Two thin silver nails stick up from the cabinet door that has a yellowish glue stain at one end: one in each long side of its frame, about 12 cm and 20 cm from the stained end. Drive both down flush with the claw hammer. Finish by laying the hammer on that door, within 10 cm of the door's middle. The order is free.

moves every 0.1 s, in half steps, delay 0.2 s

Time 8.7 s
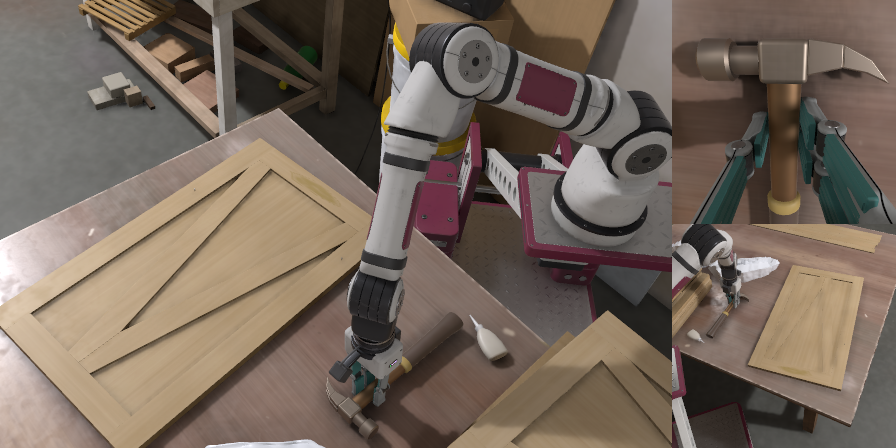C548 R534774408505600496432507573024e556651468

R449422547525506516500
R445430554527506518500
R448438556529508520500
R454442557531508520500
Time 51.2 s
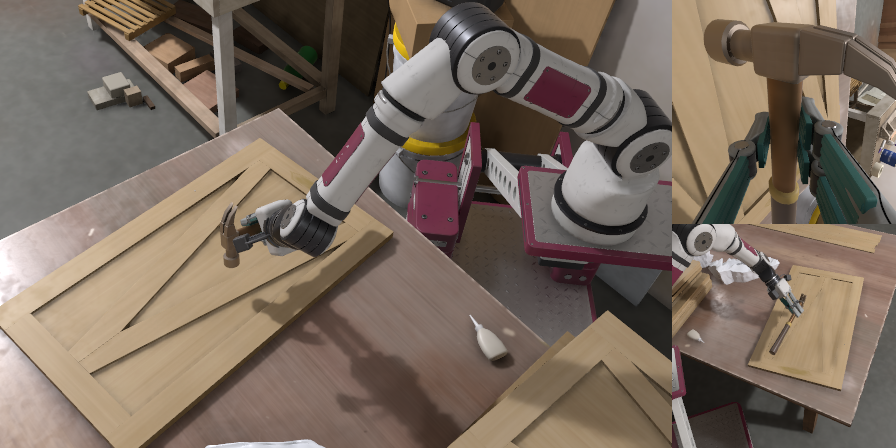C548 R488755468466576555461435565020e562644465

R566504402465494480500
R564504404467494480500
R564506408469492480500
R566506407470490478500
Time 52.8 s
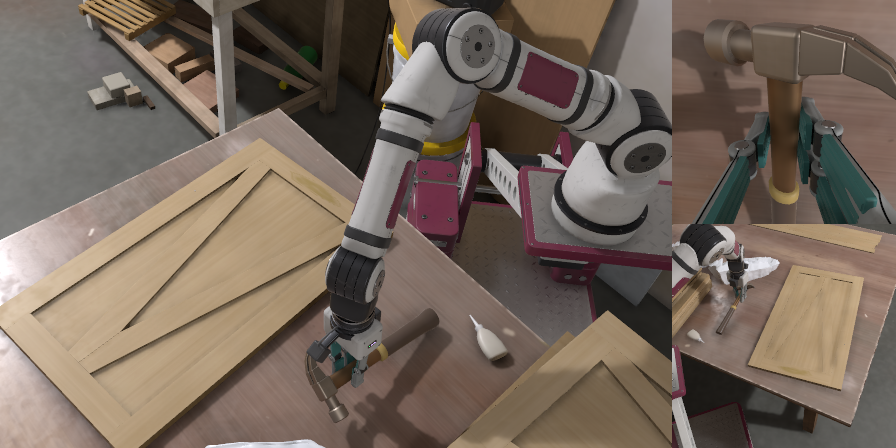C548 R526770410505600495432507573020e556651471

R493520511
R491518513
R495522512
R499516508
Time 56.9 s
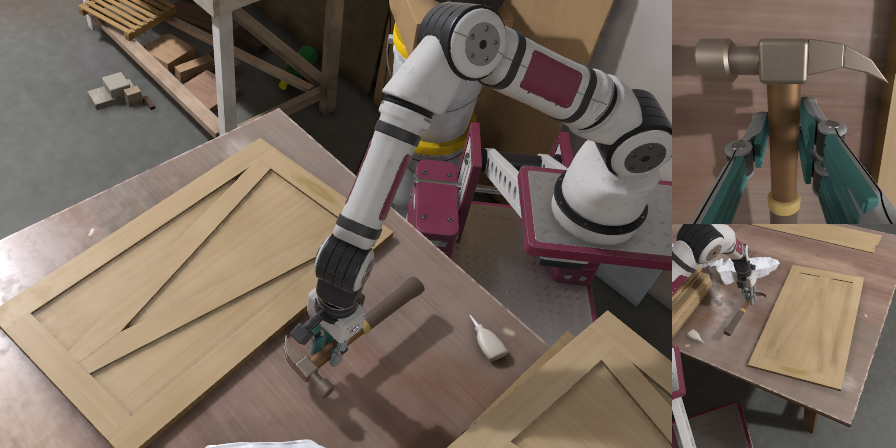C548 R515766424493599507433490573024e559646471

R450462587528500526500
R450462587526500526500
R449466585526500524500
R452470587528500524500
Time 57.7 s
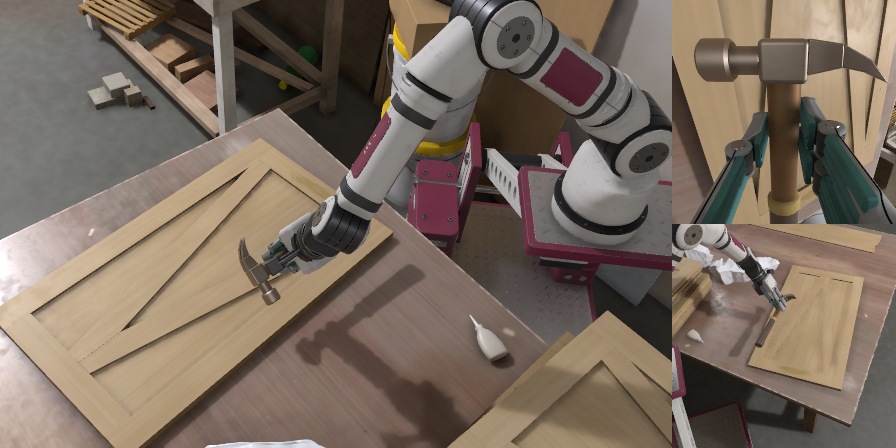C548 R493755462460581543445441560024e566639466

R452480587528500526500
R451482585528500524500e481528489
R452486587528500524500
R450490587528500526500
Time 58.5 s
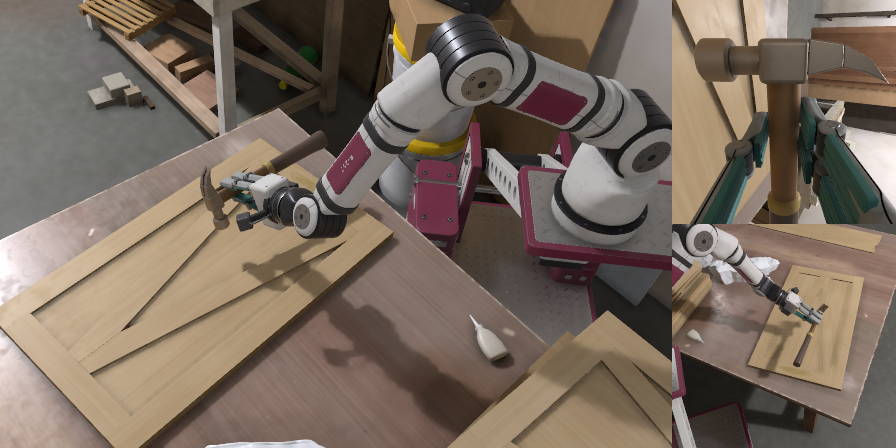C548 R472752499438540567473408530024e557653462

R453502583526500524500e462580508
R459500575524500523500e469574512
R464500566521500521500e473572514
R475500546517498515500e481554515
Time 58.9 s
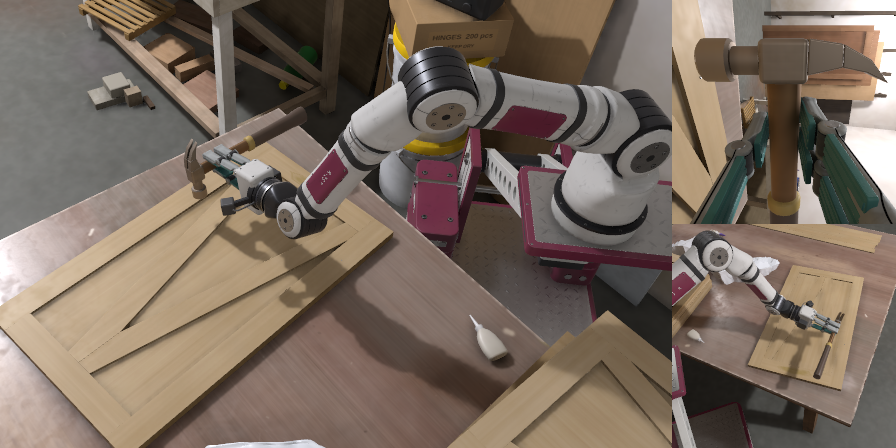C548 R463753515434519573487402514024e551665463

R486498529511498509500e489536509
R495496516
R498494504502500502500
hold
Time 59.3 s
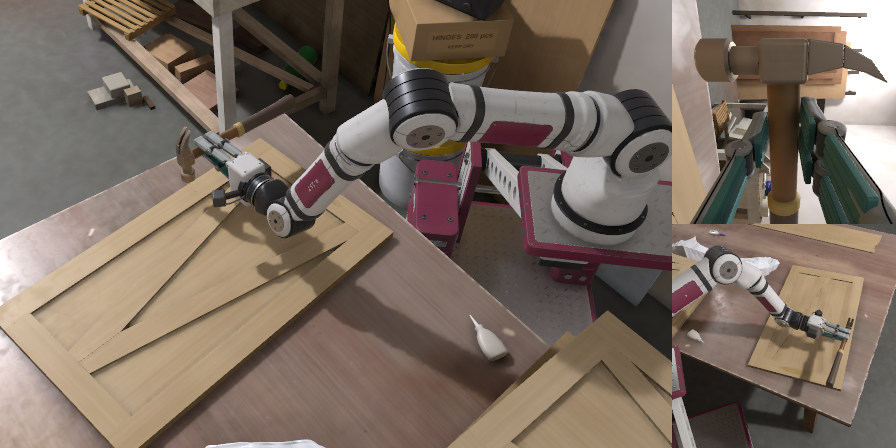C548 R458754523432506573496400504024e546677466

hold
R508520505
R515544511
R517548513
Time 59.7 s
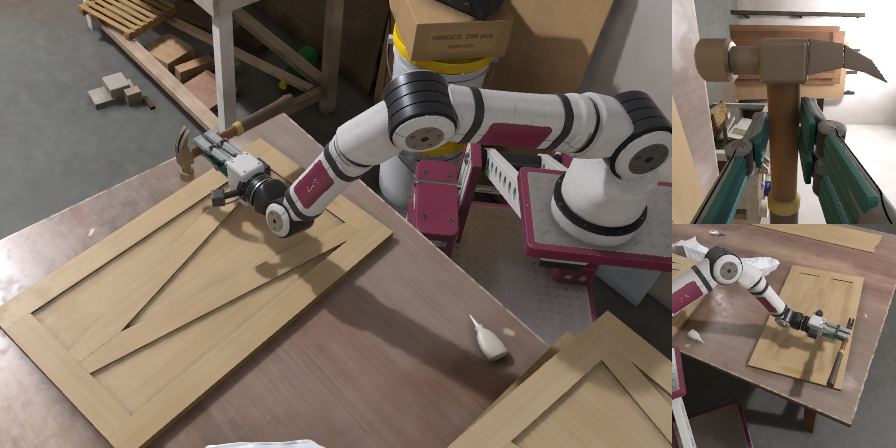C548 R458756524432505573497400504024e546679466

R511530509
R506510504
hold
R502494500
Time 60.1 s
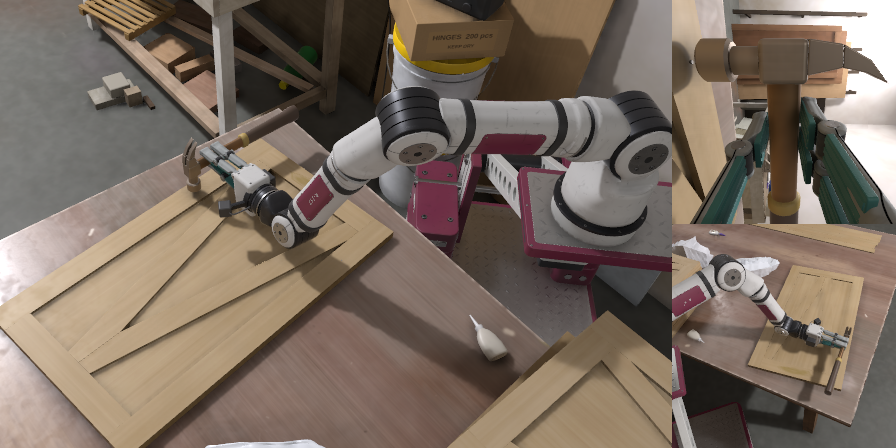C548 R460764526432505573497400504024e545685466

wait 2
R502500502
R502504502e497510508
R502506500
R502504502
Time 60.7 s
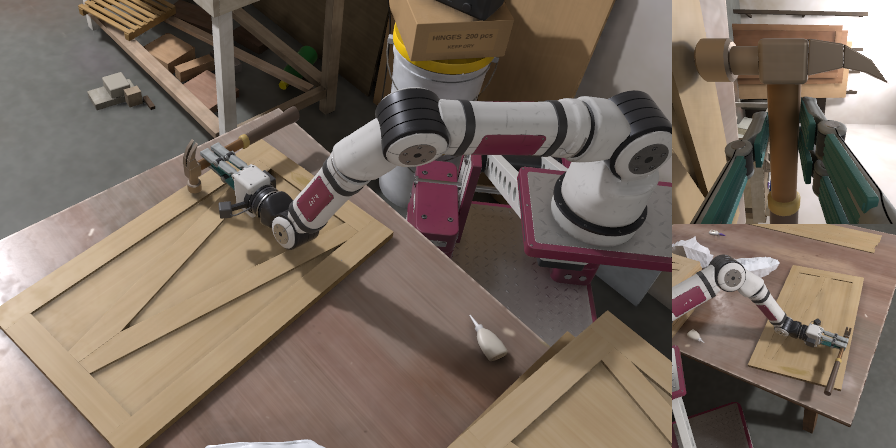C548 R460765526432505573497400504024e544686466

R502508500
R502494500
hold
hold
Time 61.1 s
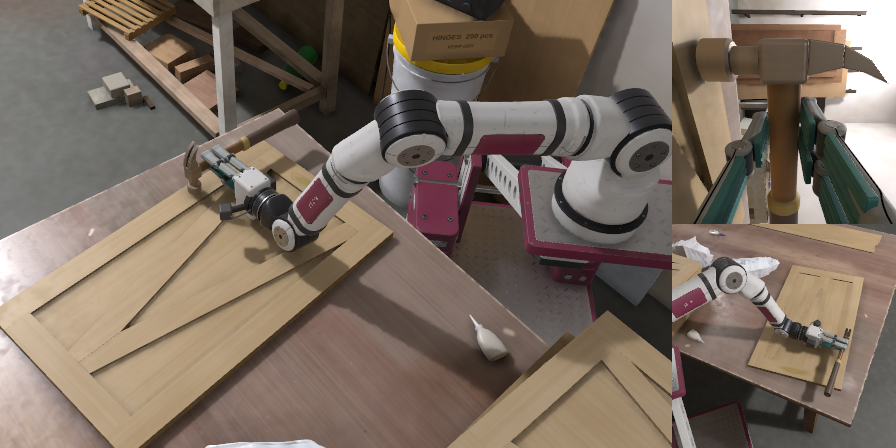C548 R460766526432504573498400504024e544687467

hold
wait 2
R493390511513500509500e510440495
R489328515519500515500e520408493
R500478502500500500500e500488502
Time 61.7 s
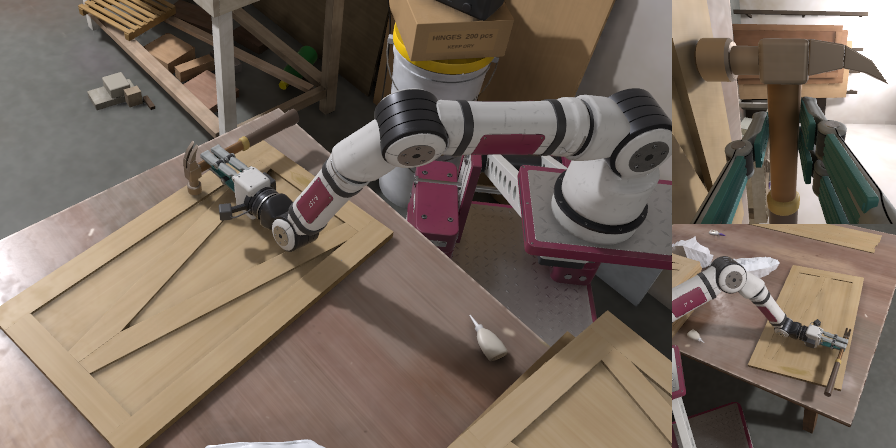C548 R460766526432505573497400504024e544687467

R515670485483502485500e480602507
R506550498500500498500e492540499
R491346515517498515500
R498444504504500502500e506464500
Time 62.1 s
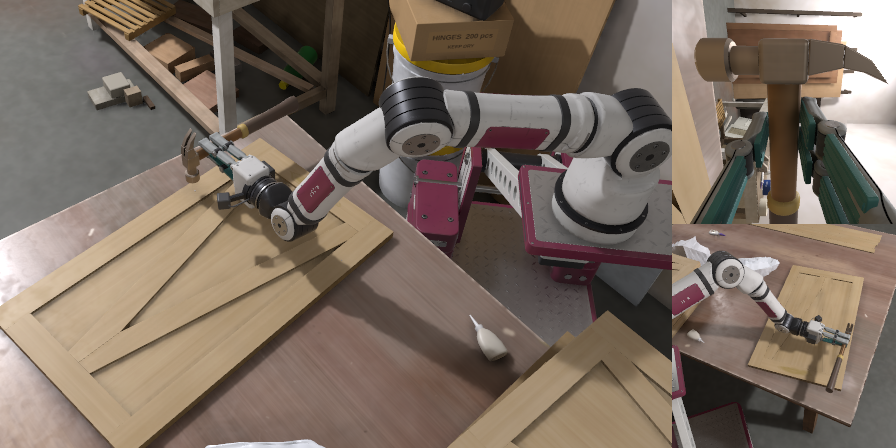C548 R460767526433504574498400504026e544686467

R515648489483502485500e483586511
R506548496500500498500e492536501
R491340513517498517500e517418491
R496446506502500500500e504462502
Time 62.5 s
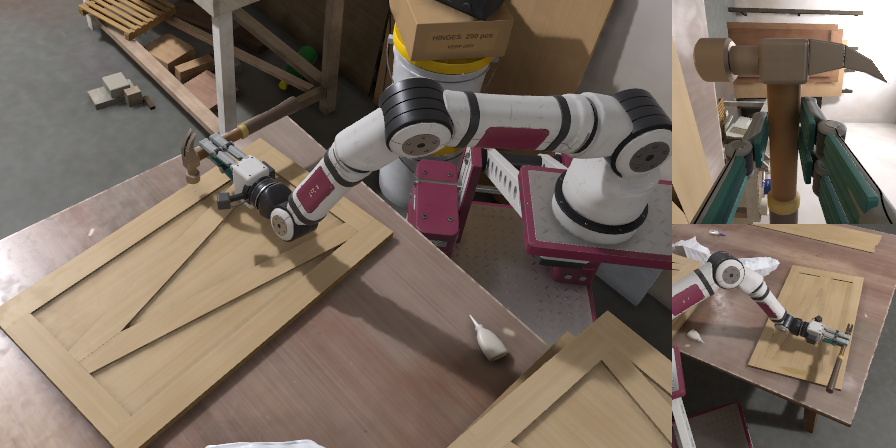C548 R460765526433506574496400504024e544686467

R514644493485502485500e483586513
R508554493500500498500e492542497
R491340513517500517500e517420489
R496448504502500502500e504464502
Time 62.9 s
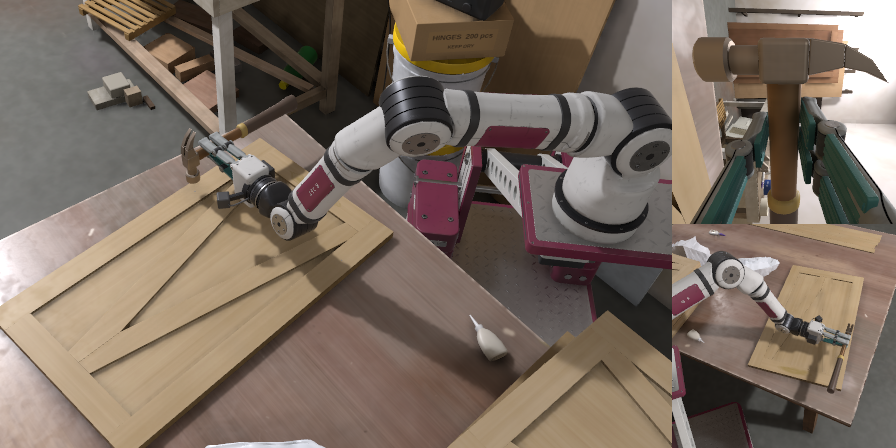C548 R460766526433503574498400503025e544686467

R516646493485502485500e483588509
R508552495500500498500e492540499
R489334511517498517500e521410489
R488362501506500506500e518412495
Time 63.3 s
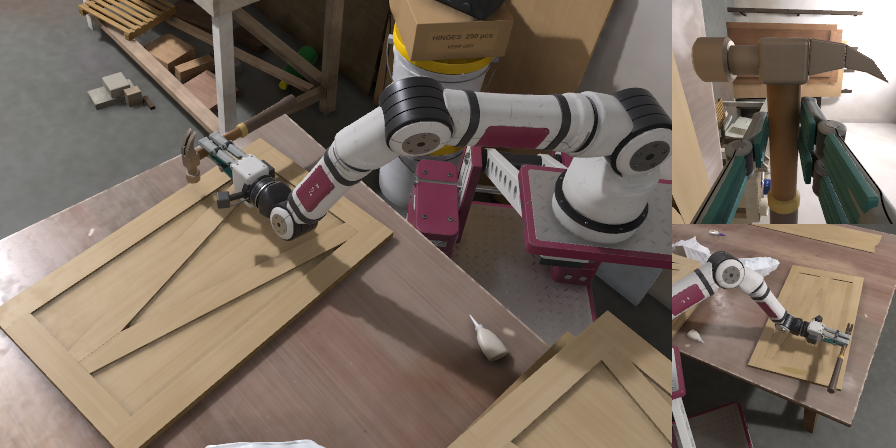C548 R460766526433504574497400503025e544686467

R501524482487502489500e500494504
R502576476489500489500
R502524496
hold
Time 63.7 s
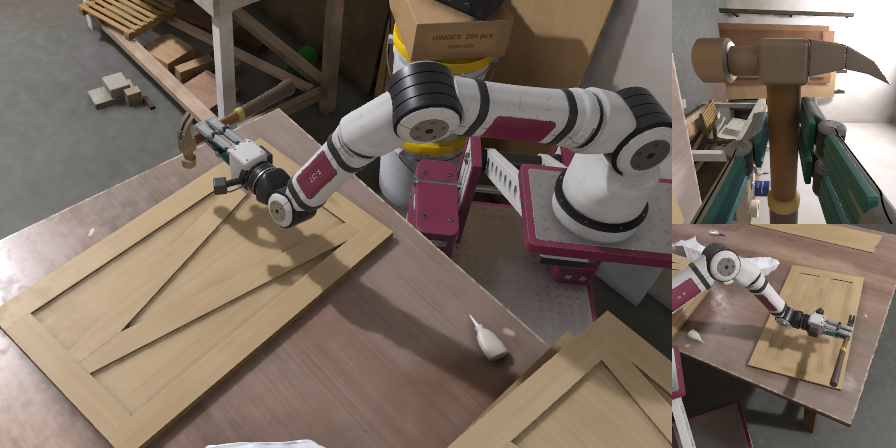C548 R459753524432505574496400503024e546677466

hold
R497436522511500511500
R494412536519500519500
R509550515502500504500
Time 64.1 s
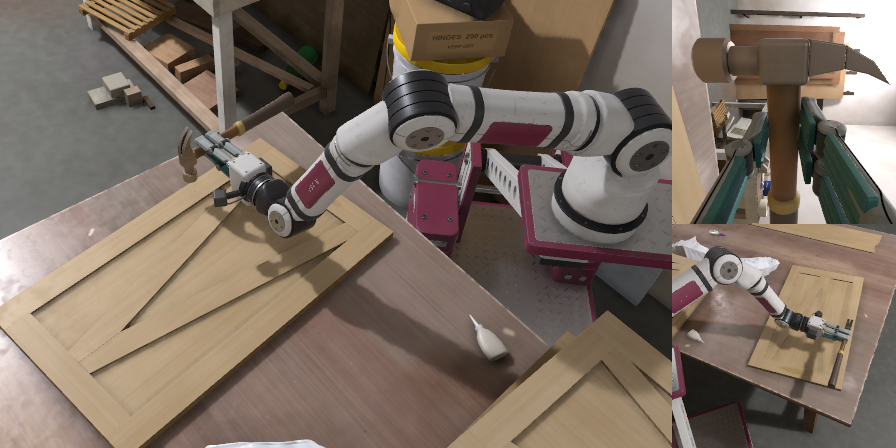C548 R458754524432505573496400503024e546677466

R523692482485500485500e477618512
R510546493500500496500e492532507
R487340521515500515500
R496446504502500502500e504468500
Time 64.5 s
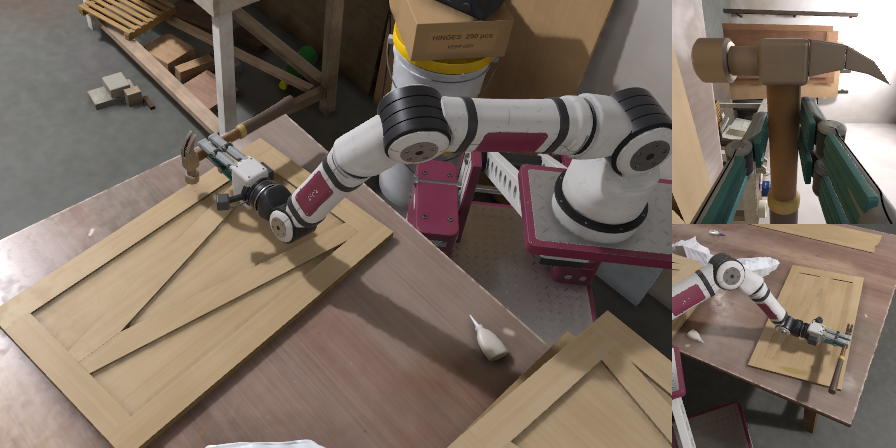C548 R460766526432503573498400502024e544688467

R521648483485502485500e485584511
R510550493500500496500e492538499
R485342519517498515500e516420493
R494446506502500502500e504464500
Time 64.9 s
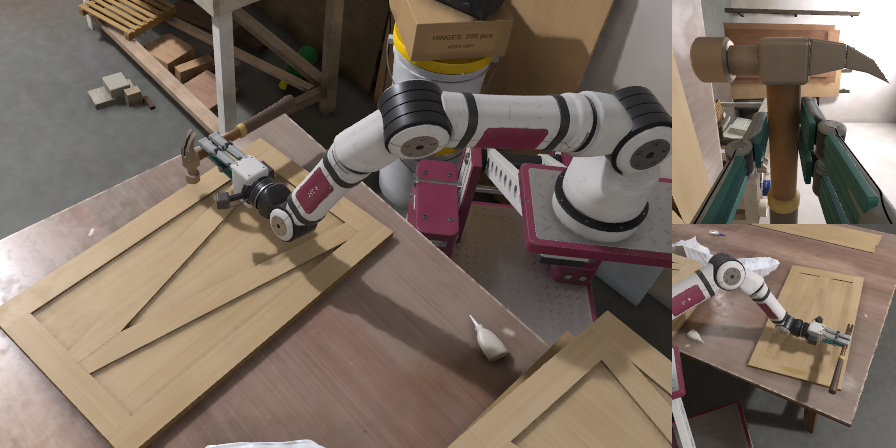C548 R460767526433502574499400502025e544688467

R519640487485502487500e485584509
R509552491500500498500e494536498
R485334517517500515500e518414493
R486368503506500504500e518412495
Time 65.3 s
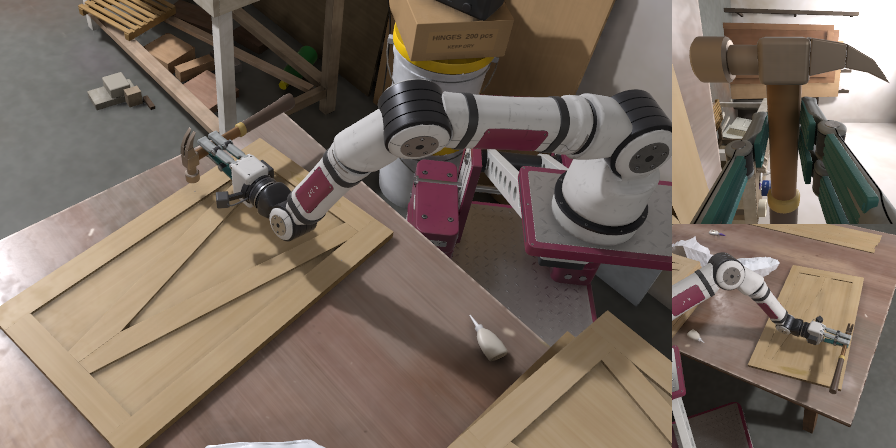C548 R460766526433502574499400502025e544687467

R503518478489502491500e504490496
R508574473489500489500
R503524492496500496500
hold
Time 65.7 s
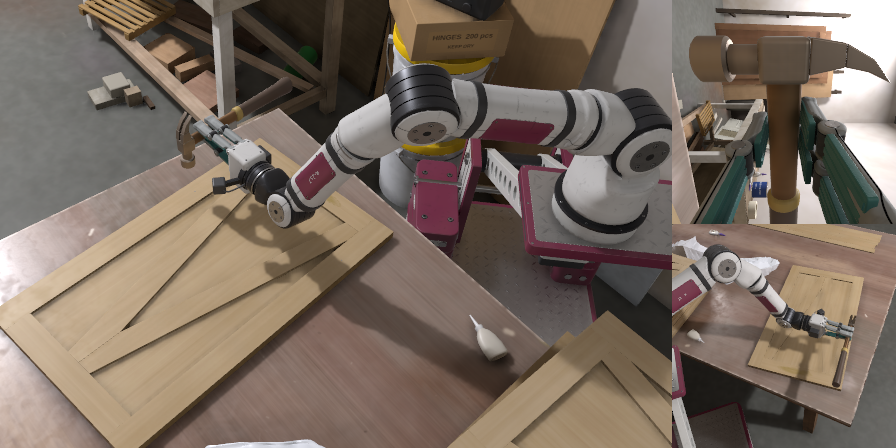C548 R458751526432501574499400500024e546677466

R502494502
R500484504502500504500
R500438526513500513500
R503418542519500517500
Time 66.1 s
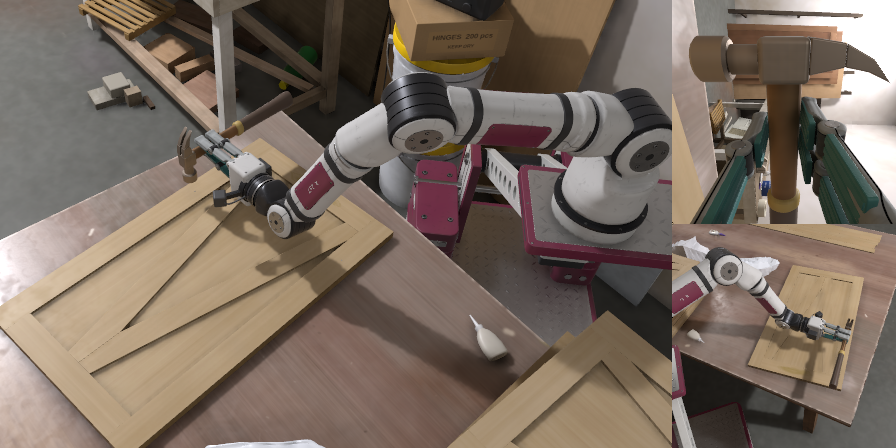C548 R458755524432504573497400502024e546678466

R517556519502500502500
R527690482485500485500e479616509
R503548484498500498500e492534507
R473340510515500515500e512416499
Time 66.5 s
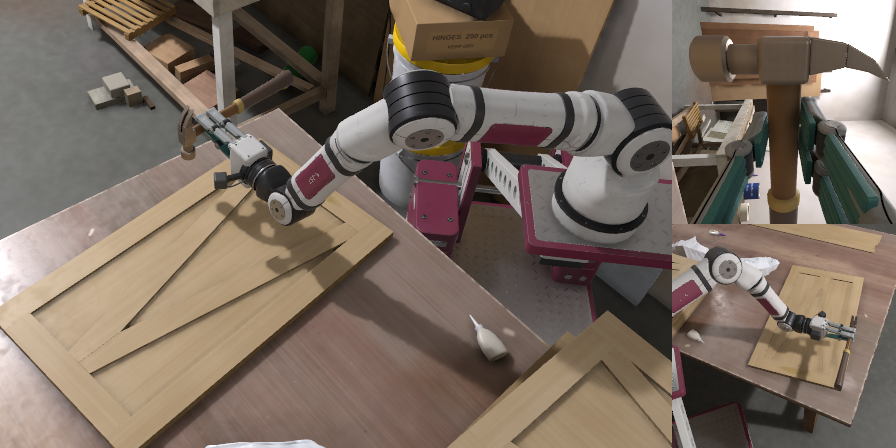C548 R459751530432496573502400497024e545681466

R484450495504500500500
R519644479485502485500e488584501
R515552491498500498500e496530498
R493340522515498517500e514408497
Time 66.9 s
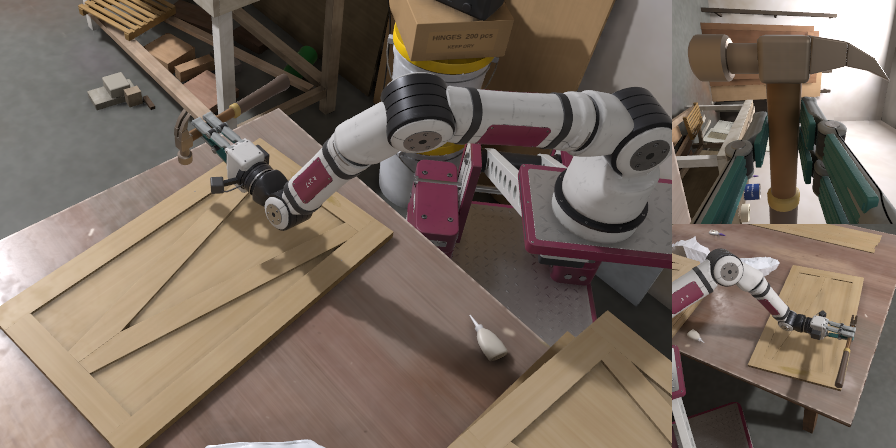C548 R458759527433500574499400500024e544690467

R505448508504500500500
R525642484485502485500e486582505
R506552496500500498500
R474346532515500515500
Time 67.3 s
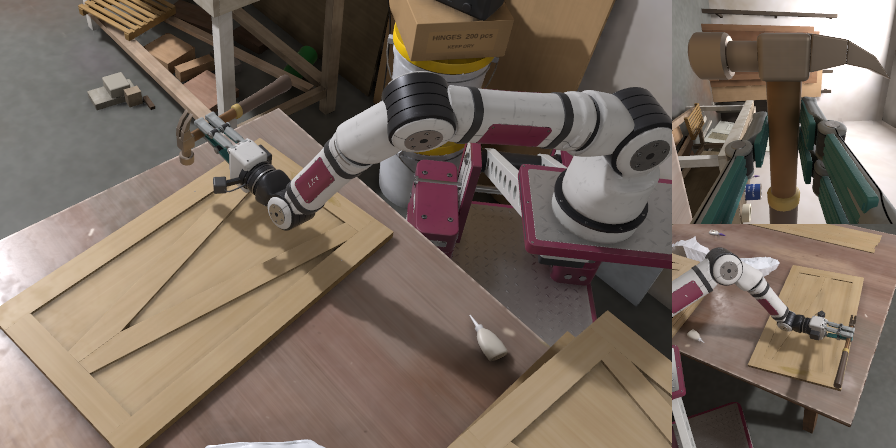C548 R459751528432497574502400498024e546680467

R485444517500498498500e503458514
R519644487483502485500e485578519
R511550491500500498500e492538503
R483336515517498515500
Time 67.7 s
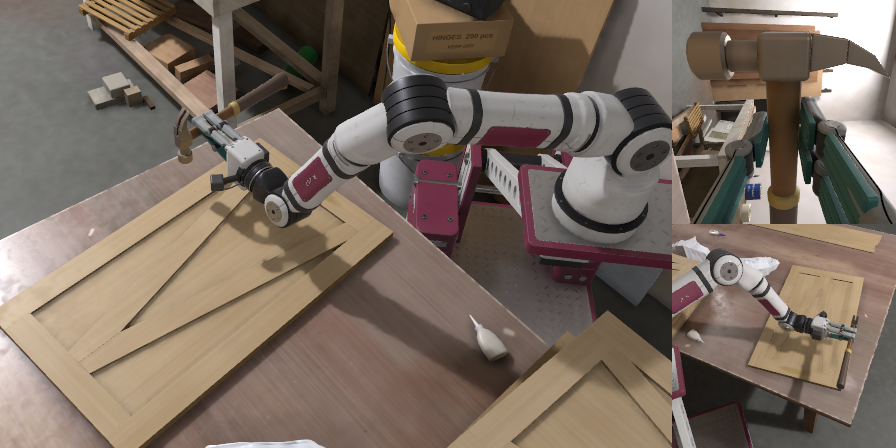C548 R457751529432497573502400498024e545680468

R486366503508500505500
R506520472489502491500e502488494
R512570467489500489500
R505522490496500496500
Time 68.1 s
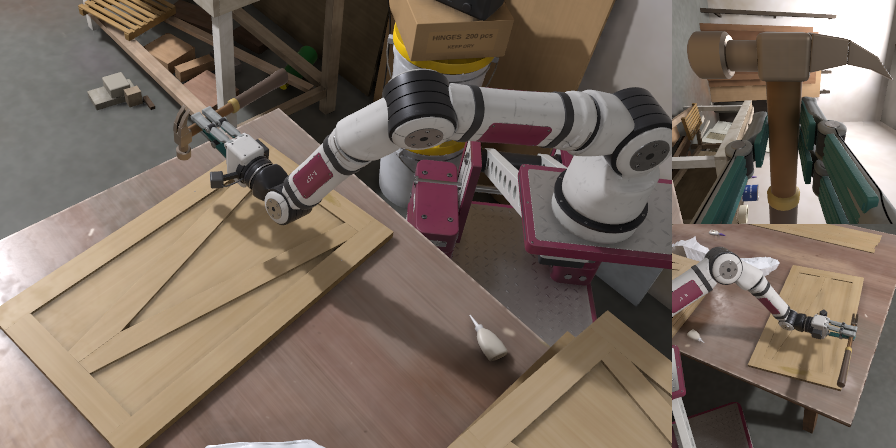C548 R457748528432498573501400498024e546678466

hold
hold
R503498488488508497500
R504502472473514492500
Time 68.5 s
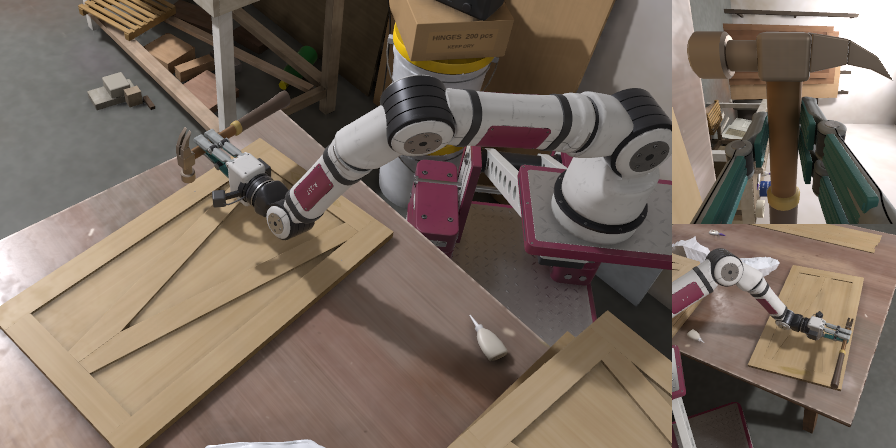C548 R458754525432502574498400501024e546679466

R504500464467516490500
R504502464467516492500
R504502464469514492500
R504502464469514490500
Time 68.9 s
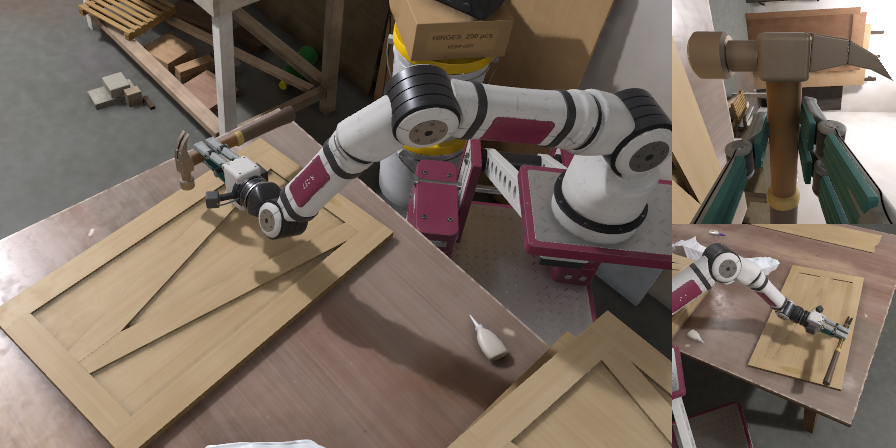C548 R458756520439517578494402517024e547674466

R504500466469514490500
R504500464469514492500
R504500462467516492500e500486528
R504500464467516490500e496492534
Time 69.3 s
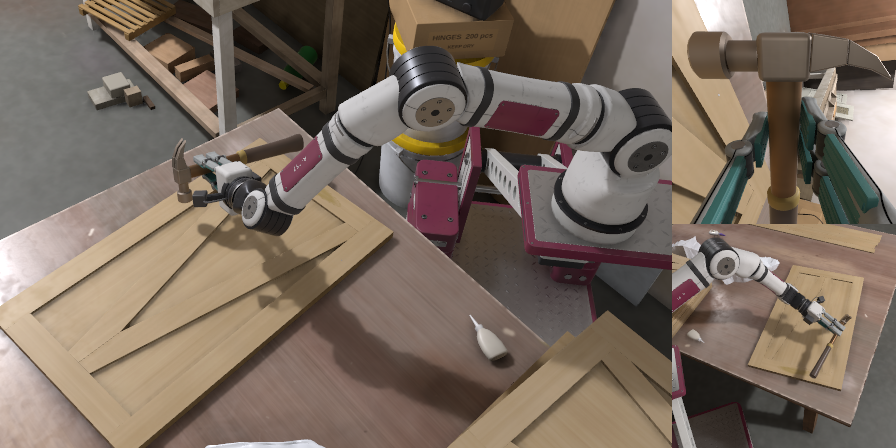C548 R459757511452542577491410543024e548667470

R504500466469514490500
R504500462469514492500
R504500462469516492500
R504500462467516490500
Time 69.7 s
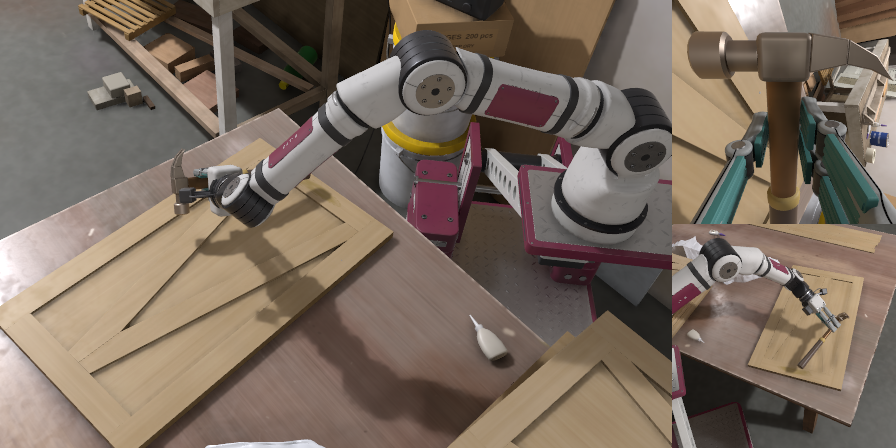C548 R459759502465563569491424565024e548666477

R504500464467516490500
R504500464467516492500
R504500464469514492500
R504500464469514490500
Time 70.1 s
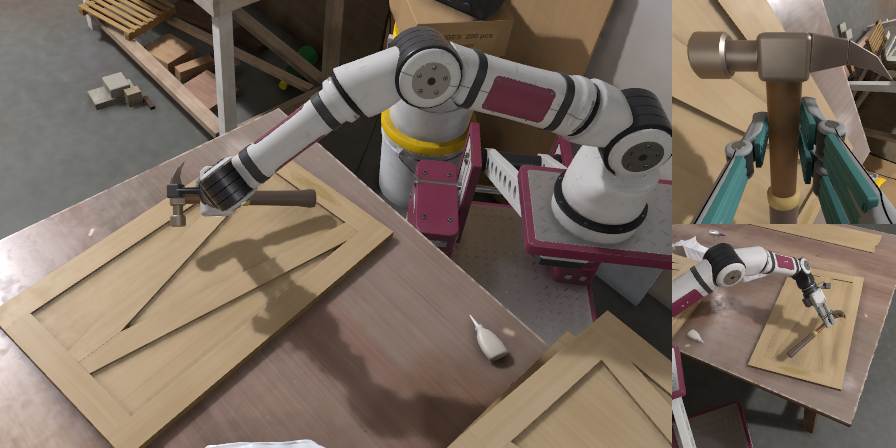C548 R459760494478580555496443582024e547669482

R504500462467516490500
R504500464467516492500
R504498462467516492500
R504500462469516490500
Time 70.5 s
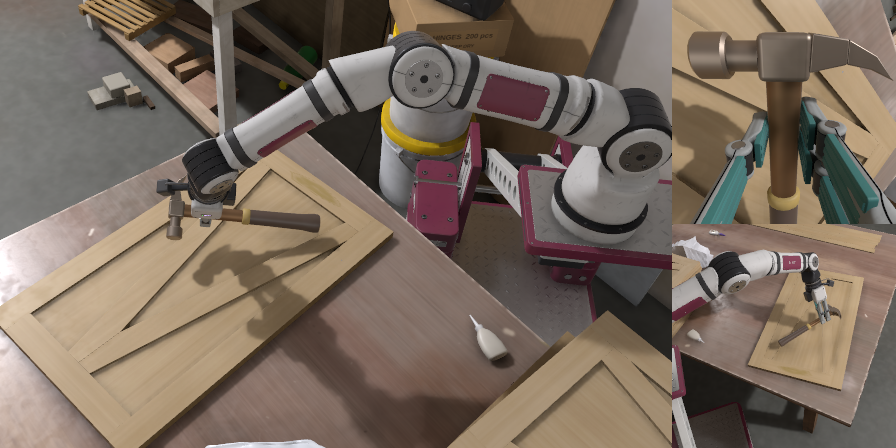C548 R460761486489593536503464593024e545674486

R504500462469516490500
R504500464469516490500
R504502464469516492500
R504508466471514492500
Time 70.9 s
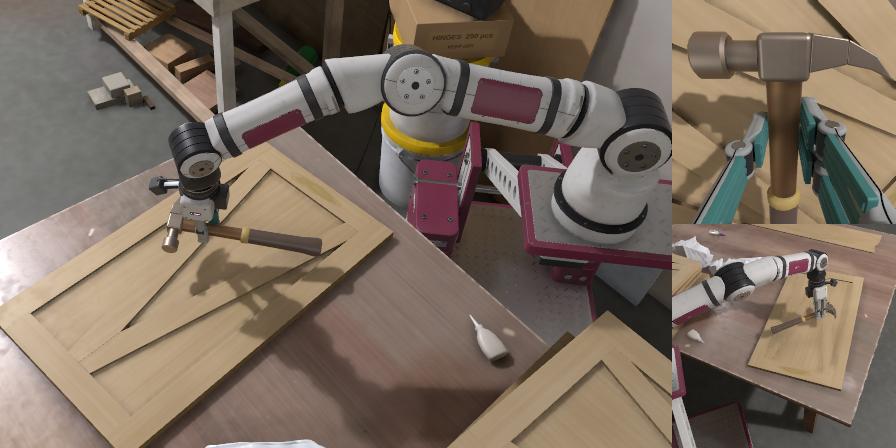C548 R460762478498599517511483598024e544680487

R504524474478510493500
R503540484486506497500
R502546494494504498500
R502540500
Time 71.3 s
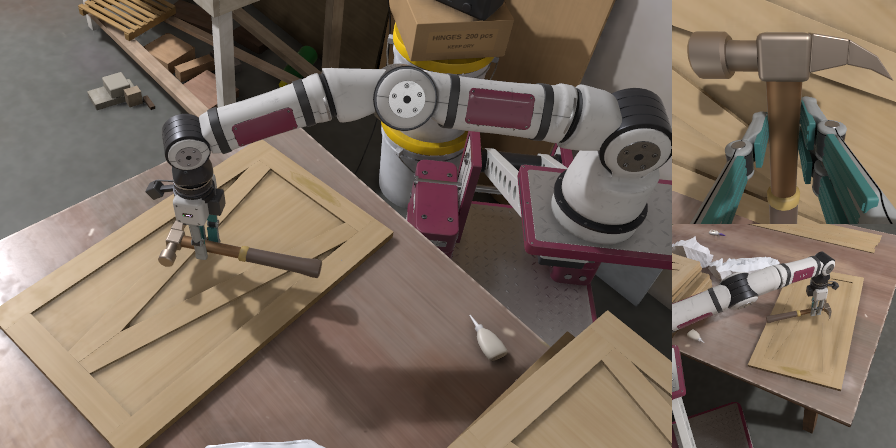C548 R460768471506600495521504598024e542692488

R502526500
R502510500
hold
hold
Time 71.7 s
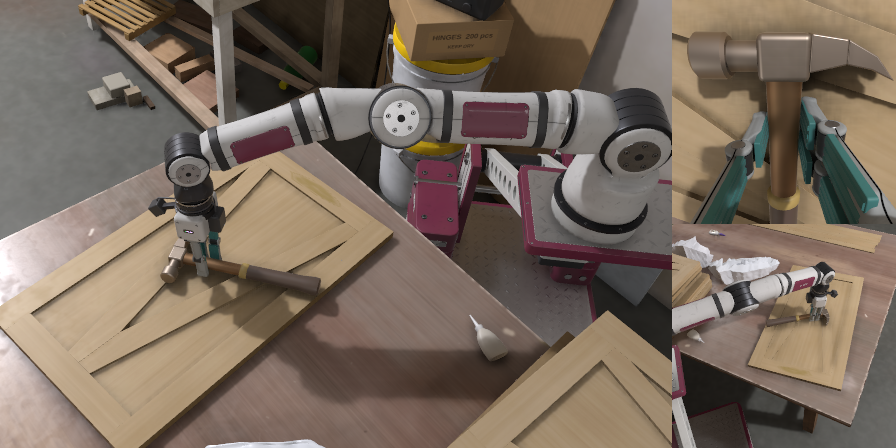C548 R460775470506600493523505597024e542697486

R502492502
hold
hold
hold
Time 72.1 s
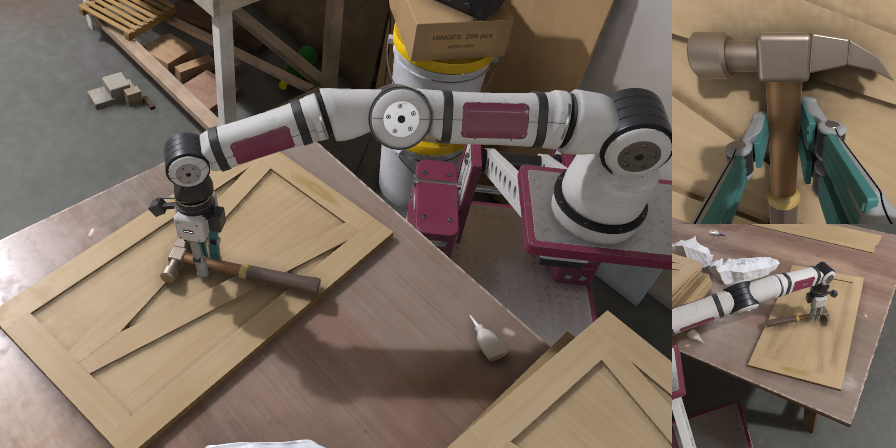C548 R460775470506600494523505597024e542697486

R502496500500500500518
hold
hold
hold
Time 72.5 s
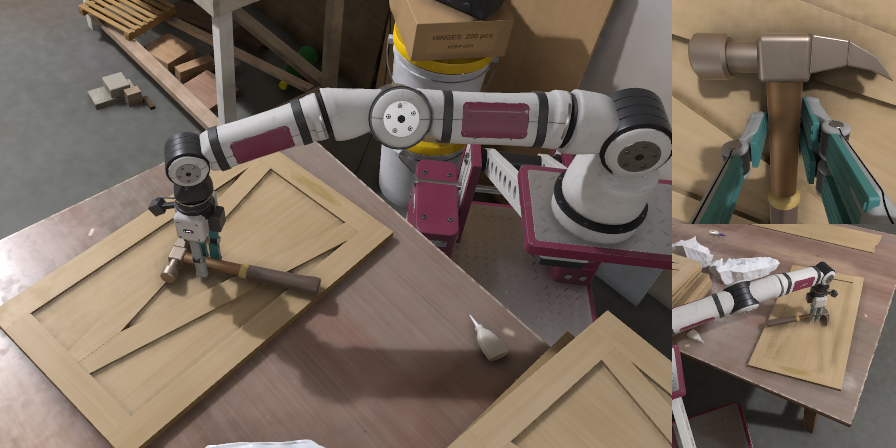C548 R460775470506600494523505597042e542697486

R504490502500500500508
R504468500498500502500
R506448502499500508512
R512442503499500514500
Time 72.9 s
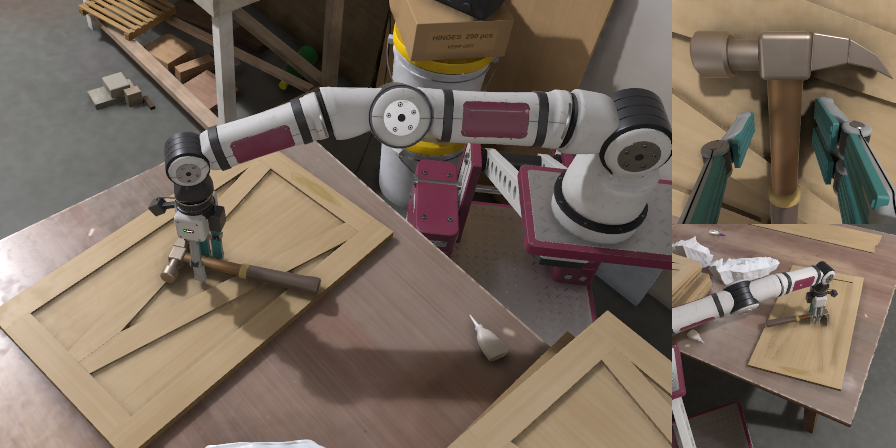C548 R460774470506600494522505597050e542696486

R520446505497500518515
R526450504496500526500
R530454504496500530517
R534456504496500532500
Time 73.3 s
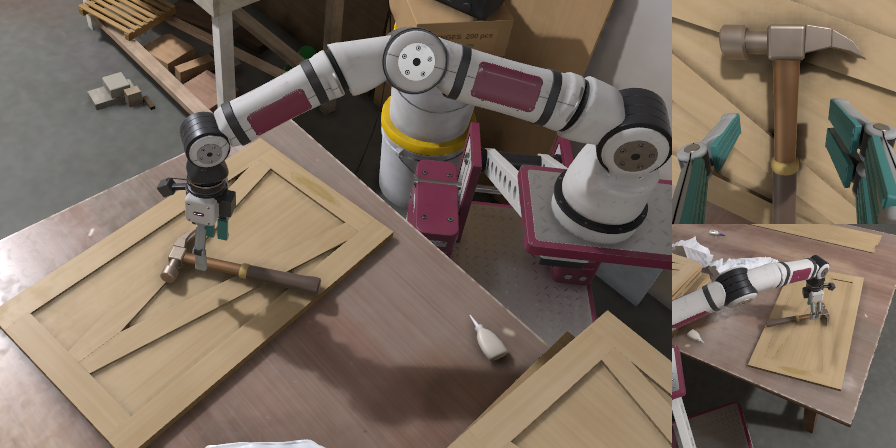C548 R464762470491599492521510597075e547669499

R534456504496500532517
R534454506496500532500
R534454504496500532516
R532456502498500530500
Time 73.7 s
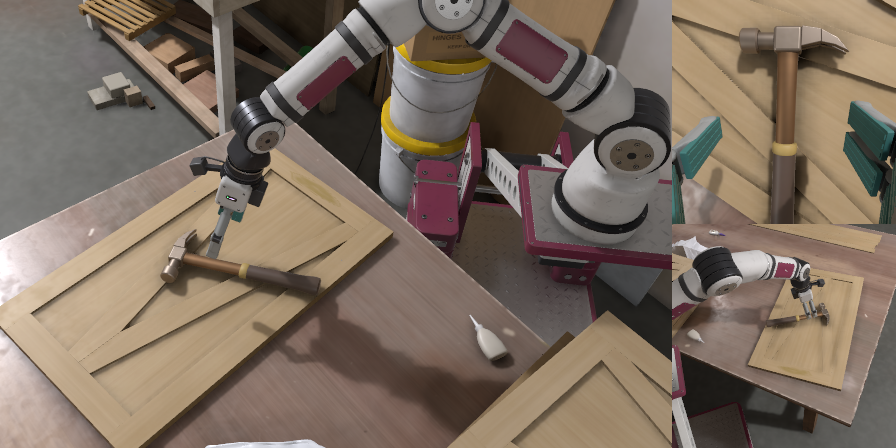C548 R471753471467594490518517597102e559647504

R528462502498500528508
R522470503497500522500
R516478503499500512500
R508486501500500506500
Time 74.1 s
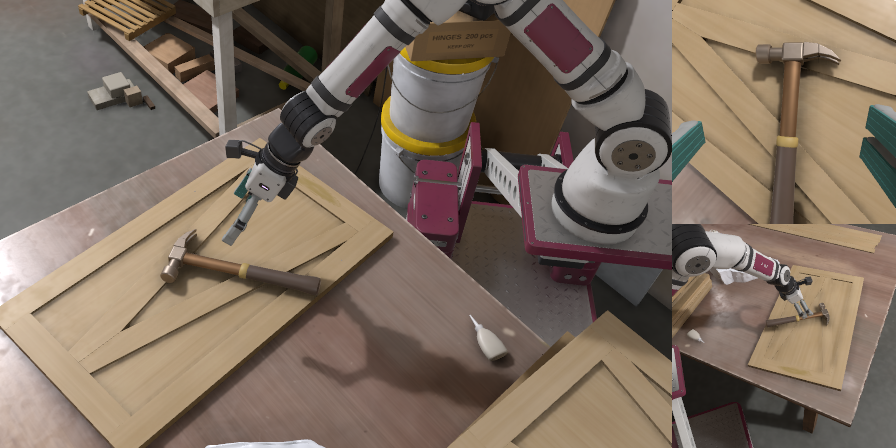C548 R477746472449585488514522597120e568633497

R502494502500500502500
hold
hold
R502496500
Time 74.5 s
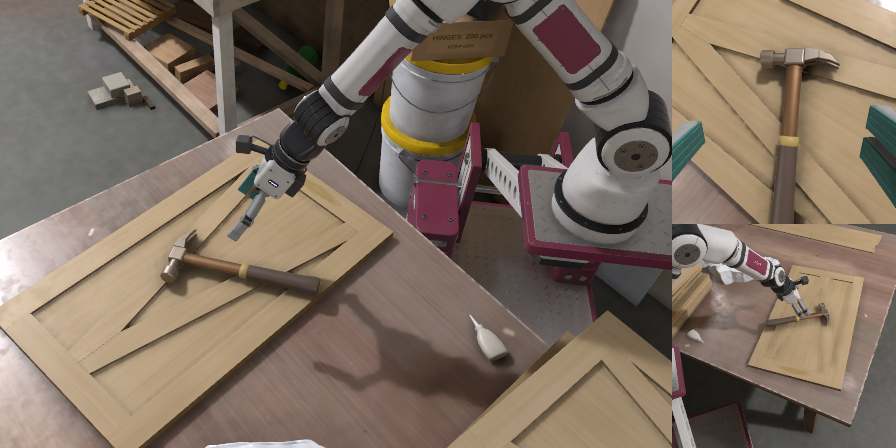C548 R477745472446584488513523597120e570631495

hold
hold
hold
hold
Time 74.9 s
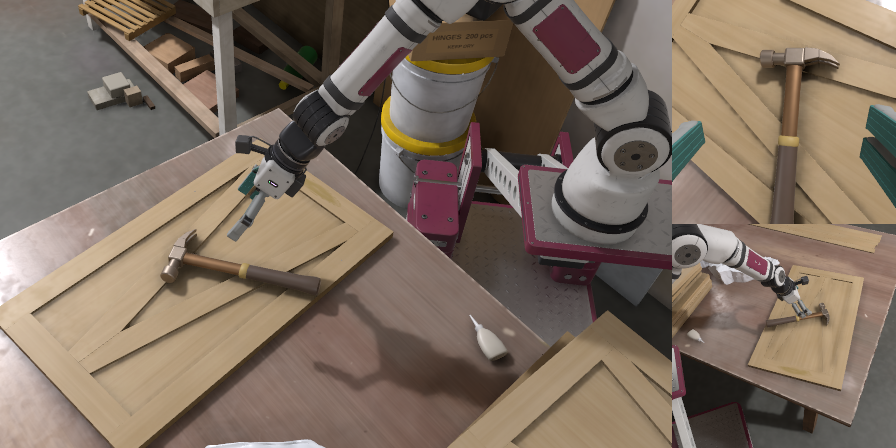C548 R477745471447584488513522597120e570631495

hold
hold
hold
hold
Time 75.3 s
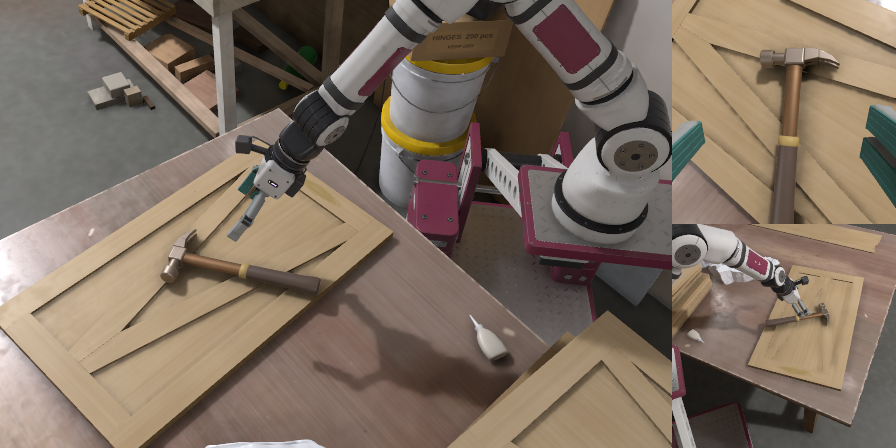C548 R477745471447584488513522597120e570631495

done
